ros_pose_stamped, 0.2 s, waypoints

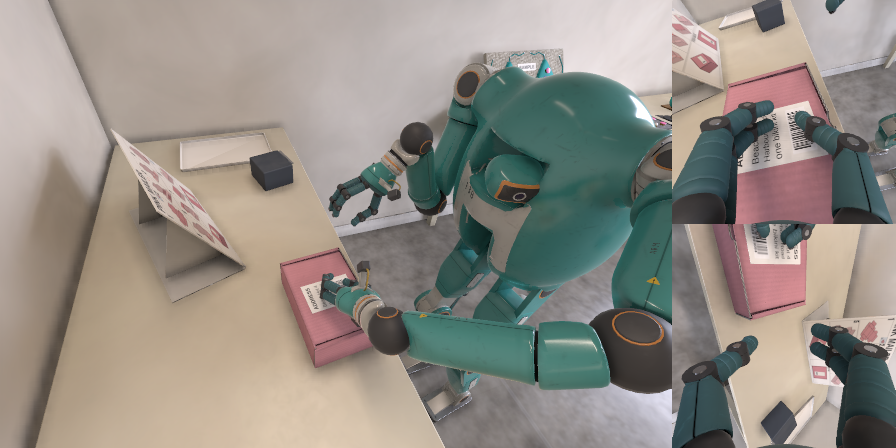R 429 -129 178, 68 0 -74, 74 -1 68, 59, tips 0 -38 146, 12 38 147, -12 38 146. L 500 -2 101, -2 -87 -50, -95 17 -25, 22, tips 0 20 145, 12 -19 147, -12 -19 147. Base. Camera 721 433 699, -32 -68 -66, -92 39 4
right_pose: {position: {x: 0.4295, y: -0.1288, z: 0.1782}, orientation: {x: 0.662, y: 0.656, z: 0.258, w: 0.255}}
right_gripper: {position: 0.0587}
right_thumb: {thumb_x: 0.0000, thumb_y: -0.0382, thumb_z: 0.1458}
right_index: {index_x: 0.0115, index_y: 0.0376, index_z: 0.1470}
right_middle: {middle_x: -0.0115, middle_y: 0.0376, middle_z: 0.1465}
left_pose: {position: {x: 0.5002, y: -0.0016, z: 0.1009}, orientation: {x: 0.505, y: -0.702, z: 0.400, w: 0.304}}
left_gripper: {position: 0.0224}
left_thumb: {thumb_x: 0.0000, thumb_y: 0.0205, thumb_z: 0.1455}
left_index: {index_x: 0.0115, index_y: -0.0190, index_z: 0.1467}
left_middle: {middle_x: -0.0115, middle_y: -0.0189, middle_z: 0.1468}
base: {forward: 0.0000, left: 0.0000, turn_left: 0.000}

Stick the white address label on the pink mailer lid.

right_pose: {position: {x: 0.4295, y: -0.1285, z: 0.1768}, orientation: {x: 0.663, y: 0.655, z: 0.257, w: 0.256}}
right_thumb: {thumb_x: 0.0000, thumb_y: -0.0384, thumb_z: 0.1458}
right_index: {index_x: 0.0115, index_y: 0.0379, index_z: 0.1470}
right_middle: {middle_x: -0.0115, middle_y: 0.0377, middle_z: 0.1464}
left_pose: {position: {x: 0.4992, y: -0.0015, z: 0.0879}, orientation: {x: 0.506, y: -0.702, z: 0.398, w: 0.305}}
left_gripper: {position: 0.0228}
left_thumb: {thumb_x: 0.0000, thumb_y: 0.0203, thumb_z: 0.1454}
left_index: {index_x: 0.0115, index_y: -0.0194, index_z: 0.1468}
left_middle: {middle_x: -0.0115, middle_y: -0.0192, middle_z: 0.1469}
